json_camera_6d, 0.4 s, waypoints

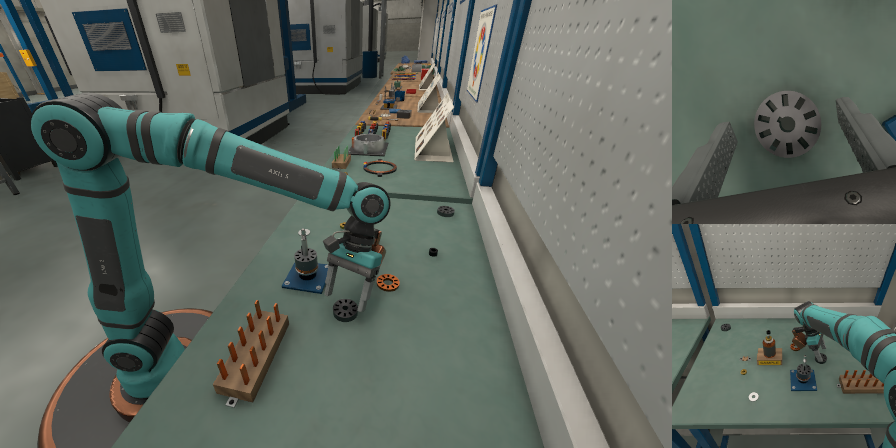R 21 169 693, -21 96 18, -83 -27 49, 80. Camera 555, -3 -85 -52
{"arm": {"position": [0.021, 0.169, 0.693], "rotation": [-0.521, 0.046, -0.852, -0.828, -0.268, 0.492], "gripper": 0.080}}

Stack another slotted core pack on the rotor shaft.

{"arm": {"position": [0.021, 0.193, 0.708], "rotation": [-0.521, 0.046, -0.853, -0.828, -0.269, 0.491], "gripper": 0.080}}
